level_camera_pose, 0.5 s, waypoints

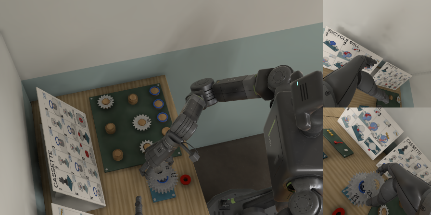R 10 1545 690, 1 100 0, -87 1 -49, 83, tips 15 -3 124, 24 95 125, 6 95 125, -10 42 58, -22 41 52. L -92 1288 443, -35 34 87, 79 -39 47, 96, tips 15 12 123, 21 -106 124, 4 -106 125, -13 -107 122, -28 -104 102. Base. Camera 1703, 1 85 52, 100 -1 0
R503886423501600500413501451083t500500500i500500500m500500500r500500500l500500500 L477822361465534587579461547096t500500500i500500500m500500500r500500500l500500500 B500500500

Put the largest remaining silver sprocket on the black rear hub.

R506892420501600500413501451070t500508502i499495501m500497500r501499501l501499501 L477822361465535587579461547096 B500500501
